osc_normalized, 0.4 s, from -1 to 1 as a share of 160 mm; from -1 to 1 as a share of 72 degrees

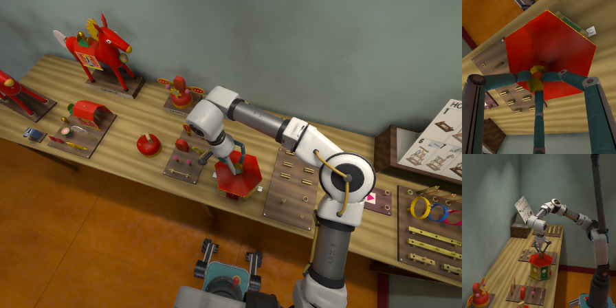R 522 54 196, -1 -33 -94, 89 43 -16, 22, tips 0 -20 199, 11 6 199, -17 10 199. Base. Camera 246 11 936, 40 9 -91, 23 -97 0

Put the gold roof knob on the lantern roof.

[0.000, 0.000, -0.023, 0.000, 0.000, 0.000, 0.93, 0.000, 0.025, -0.013, -0.035, -0.017, -0.016, 0.024, -0.014, -0.010, 0.000, 0.000, 0.000]
